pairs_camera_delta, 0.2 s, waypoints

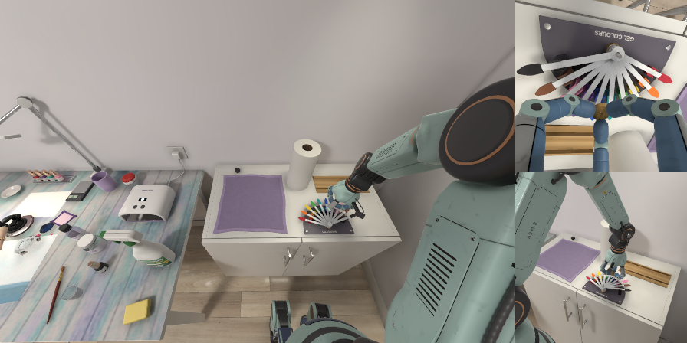R 304 139 702, -13 59 79, -93 -36 12, 16, tips 0 -16 132, 14 7 132, -14 8 132. Base. Camera 697, 0 -65 -76

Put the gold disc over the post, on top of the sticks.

position x=-10 y=+23 z=-15 rotation rx=-0.5 ry=-3.0 rz=-3.6 grip=-15 thumb thumb_x=+0 thumb_y=+4 thumb_z=-3 index index_x=-6 index_y=-4 index_z=-4 middle middle_x=+6 middle_y=-4 middle_z=-4 | base forward=+0 left=+0 turn_left=+0.0
